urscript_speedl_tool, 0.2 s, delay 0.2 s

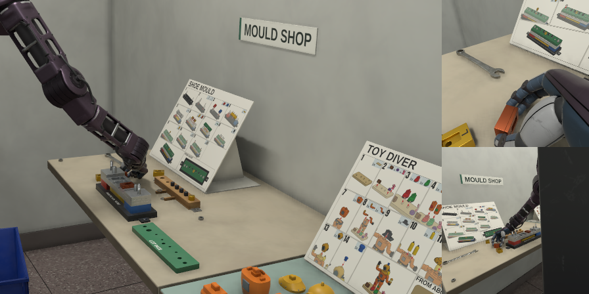R -273 576 1724, -57 75 35, 53 0 85, 32, tips 13 15 105, 20 60 105, 5 60 106, -8 34 55, -18 33 50. Base. Camera 594, 1 27 96, 100 -4 0

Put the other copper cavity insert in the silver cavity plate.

speedl(in_tool([0.012, 0.001, -0.013, 0.00, 0.00, 0.00]), a=5)
rq_move(207)
set_thumb([0.000, 0.000, 0.000])
set_index([0.002, -0.011, -0.001])
set_middle([0.000, -0.011, -0.004])
set_ring([0.000, 0.000, -0.007])
set_little([0.004, 0.000, -0.007])
set_base([0.000, 0.000, 0.00])
